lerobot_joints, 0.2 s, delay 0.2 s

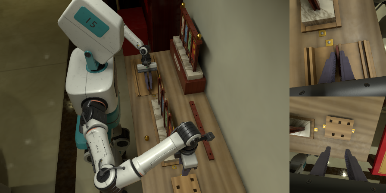R joints 128 75 -107 96 -78 109 18, 402 -450 1096, 0 0 -100, 6 -100 0, 40. L joints 93 82 -128 118 -81 44 -63, 323 282 801, 3 -44 -90, -100 -7 0, 12. Torso joints 375. Base. Camera 261 -856 2029, 1 65 -76, 99 -9 -6
{"right_j1.pos": 127.6, "right_j2.pos": 75.1, "right_j3.pos": -106.6, "right_j4.pos": 96.0, "right_j5.pos": -78.1, "right_j6.pos": 108.6, "right_j7.pos": 18.0, "right_grip.pos": 31, "left_j1.pos": 93.4, "left_j2.pos": 82.1, "left_j3.pos": -128.1, "left_j4.pos": 118.0, "left_j5.pos": -80.8, "left_j6.pos": 43.9, "left_j7.pos": -62.7, "left_grip.pos": 10, "t1.pos": 375.1, "forward.pos": 0.0, "left.pos": 0.0, "turn_left.pos": 0.0}

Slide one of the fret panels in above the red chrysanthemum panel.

{"right_j1.pos": 127.6, "right_j2.pos": 75.1, "right_j3.pos": -106.6, "right_j4.pos": 96.0, "right_j5.pos": -78.1, "right_j6.pos": 108.6, "right_j7.pos": 18.0, "right_grip.pos": 31, "left_j1.pos": 94.1, "left_j2.pos": 82.9, "left_j3.pos": -127.4, "left_j4.pos": 118.7, "left_j5.pos": -80.8, "left_j6.pos": 45.3, "left_j7.pos": -62.3, "left_grip.pos": 0, "t1.pos": 375.2, "forward.pos": -0.1, "left.pos": 0.0, "turn_left.pos": 0.0}
